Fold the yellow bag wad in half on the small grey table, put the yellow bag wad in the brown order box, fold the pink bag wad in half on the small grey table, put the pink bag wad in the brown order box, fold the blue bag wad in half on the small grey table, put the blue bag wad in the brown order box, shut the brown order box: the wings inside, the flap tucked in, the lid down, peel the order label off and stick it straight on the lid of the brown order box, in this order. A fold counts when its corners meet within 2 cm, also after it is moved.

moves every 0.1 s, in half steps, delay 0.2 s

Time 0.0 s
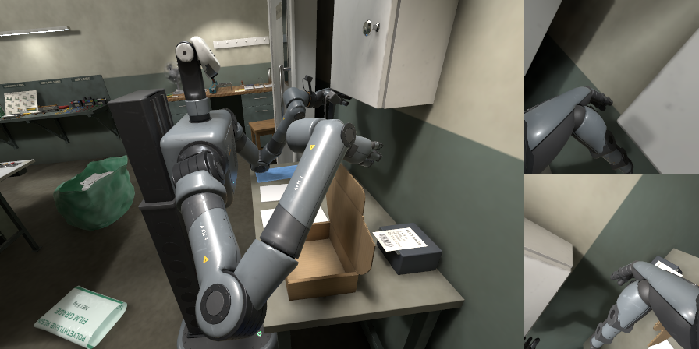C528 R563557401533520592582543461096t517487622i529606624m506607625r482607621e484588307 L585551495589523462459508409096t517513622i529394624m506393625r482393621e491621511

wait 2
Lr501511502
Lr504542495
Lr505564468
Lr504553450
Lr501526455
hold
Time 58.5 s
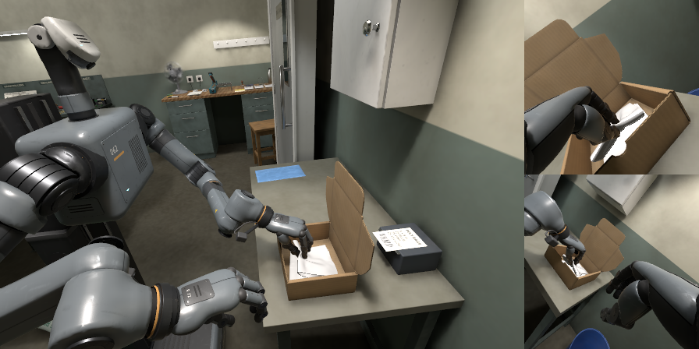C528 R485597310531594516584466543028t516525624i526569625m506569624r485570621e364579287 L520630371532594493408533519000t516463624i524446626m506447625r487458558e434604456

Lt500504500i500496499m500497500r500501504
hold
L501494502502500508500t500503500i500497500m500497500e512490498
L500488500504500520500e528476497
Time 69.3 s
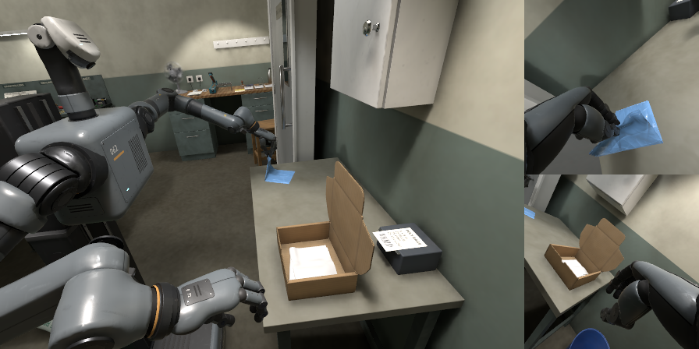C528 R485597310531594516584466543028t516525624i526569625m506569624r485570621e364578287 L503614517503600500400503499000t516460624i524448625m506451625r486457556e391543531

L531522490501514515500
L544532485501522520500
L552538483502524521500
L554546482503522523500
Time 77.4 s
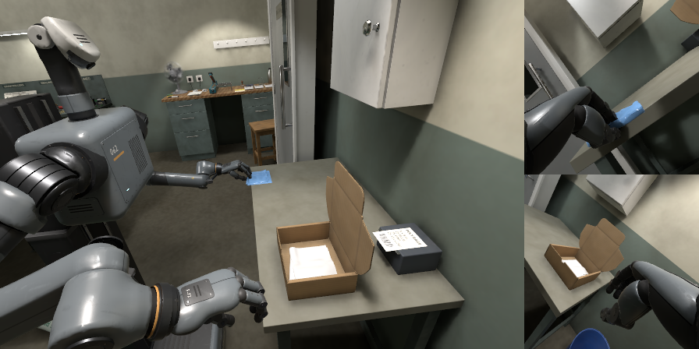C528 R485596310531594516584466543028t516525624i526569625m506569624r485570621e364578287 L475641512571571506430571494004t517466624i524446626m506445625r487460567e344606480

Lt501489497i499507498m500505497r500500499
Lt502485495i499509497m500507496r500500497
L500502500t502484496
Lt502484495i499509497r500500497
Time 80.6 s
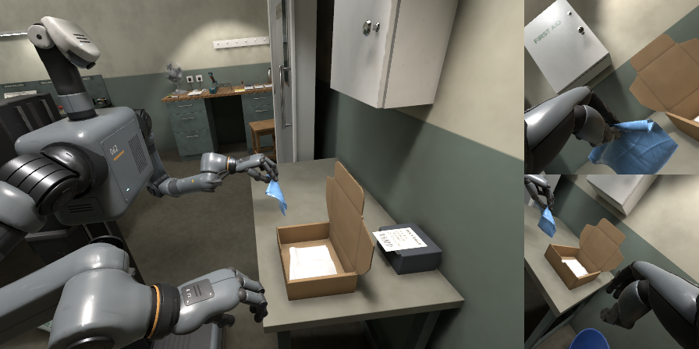C528 R485597310531594515584466543028t516525624i526569625m506569624r485570621e364578287 L506599427571571497430571502000t516466625i524449625m506450624r486457556e383620471

L537492408500508500500e598482502
L539494407498508501500e603474502
L541498408498510501500e598468493
L545500410500512500500e596460489
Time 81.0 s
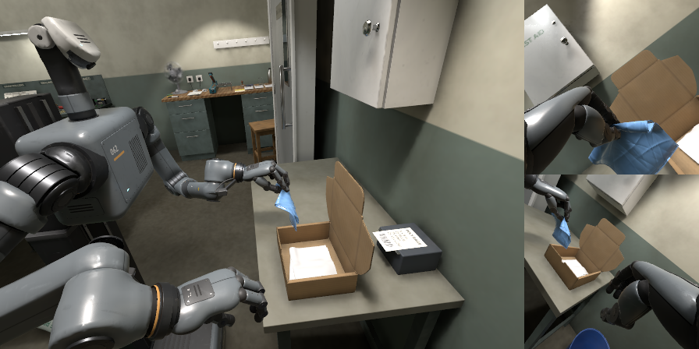C528 R485596310531594515584466543028t516525624i526569625m506569624r485570621e364579287 L513597406571571494430571506000t516466625i524449625m506450624r486457556e403619469

L547502409500512500500e599450490
L546502412498510501500e598440488
L539502425498510501500e580442484
L529500444500508500500e551460482
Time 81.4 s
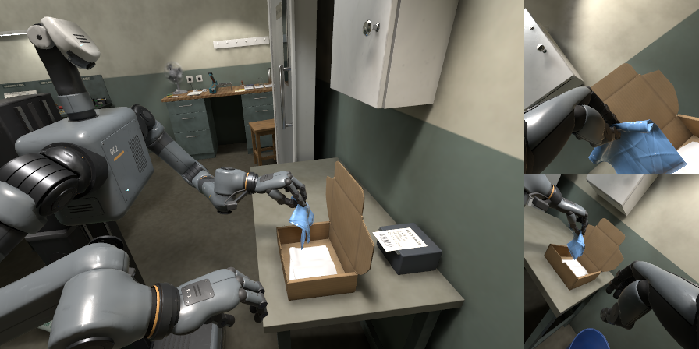C528 R485596310531594515584466543028t516525624i526569625m506569624r485570621e364579287 L523597385570571489430571512000t516466625i524449625m506450624r486457556e425610467

L516500466e523482483
L505500488498502501500
hold
hold
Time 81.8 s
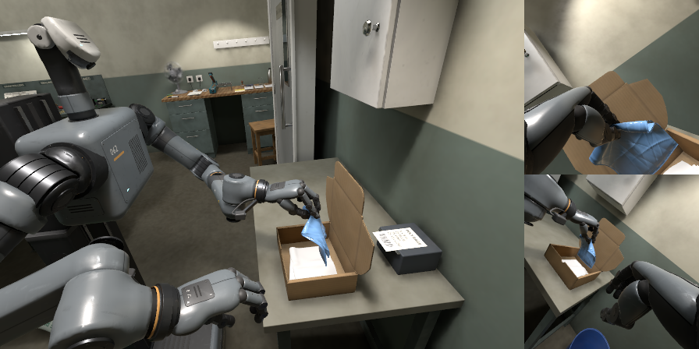C528 R485597310531594516584466543028t516525624i526569625m506569624r485570621e364579287 L529598374569571487431571514000t516466625i524449625m506450624r486457556e438601463

L500500500
L503510496
L511532492
L513552491
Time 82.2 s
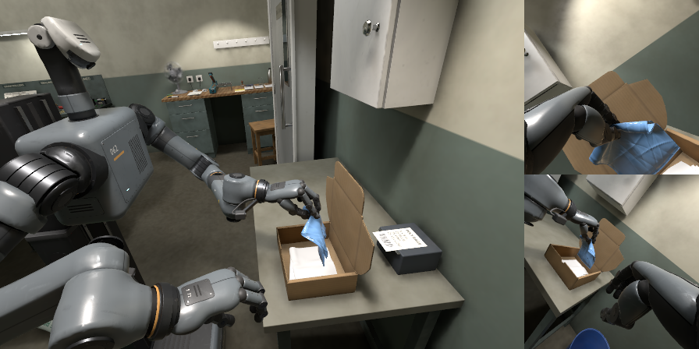C528 R485596310531594515584466543028t516525624i526569625m506569624r485570621e364578287 L529598375569571486431571514000t516466625i524449625m506450624r486457556e438601463

L508566494
L495568496500502504500e490508498
L483558498501502515500
L477548499504500525500
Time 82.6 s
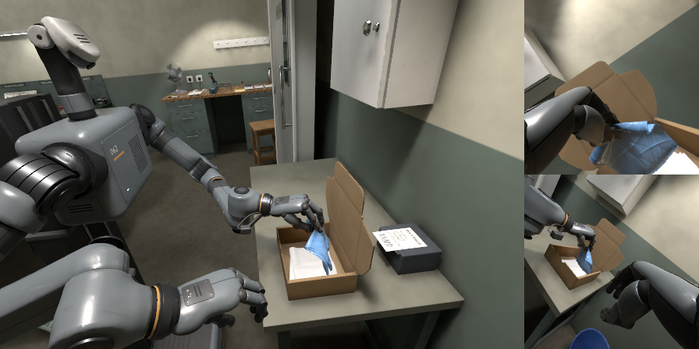C528 R485597310531594516584466543028t516525624i526569625m506569624r485570621e364578287 L531610373569571486430570514000t516466625i524449625m506450624r486457556e436602461

L473540496508498532500
L475536495508500536500
L477534494506500537500
L478530498506500533500t502485496i499506498m500503498r500500501
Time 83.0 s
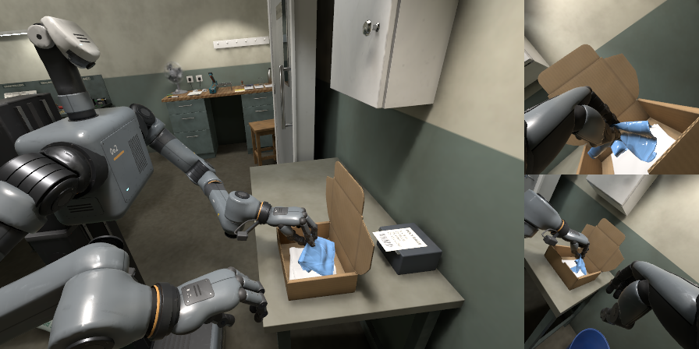C528 R485596310531594515584466543028t516525624i526569625m506569624r485570621e364578287 L526621372553584489418554517000t516466625i524449625m506450624r486457556e434604459

L483524498506502528500t501493498i500498500m500496500r500501504
L487518498504500520500t501503499i501489500m500488500r500500507
Lt501507499i501484501m500485500r500502509e508496498
L500500500501500502500t501509499i501485499m500487500
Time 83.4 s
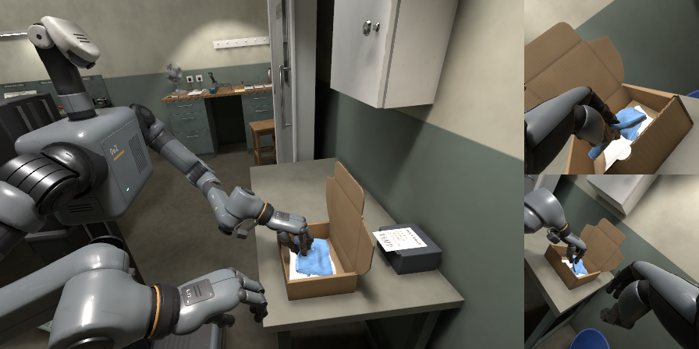C528 R485596310531594515584466543028t516525624i526569625m506569624r485570621e364578287 L521628372532594493408533519001t516466625i524449625m506448624r487458559e434604456

L501498502t500506500i501491499m500493501
Lt500502500m500498500
hold
R503500501 Lt500501500i500499500m500499500
